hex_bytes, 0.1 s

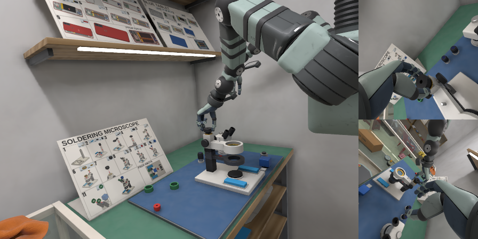R 267 76 975, 0 100 -1, -72 0 -70, 42, tips 13 12 104, 20 67 105, 6 67 105, -8 34 55. L 100 199 833, 1 100 0, 78 0 -63, 32, tips 13 -16 105, 20 -61 106, 5 -62 105, -8 -34 55. Base. Camera 420, -2 18 98, 99 11 0

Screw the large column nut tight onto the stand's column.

8008008008008008007A6800800800800800800800800800800800800800800800800800800CBF8007A97F480182A8018008228028008007E5800800800
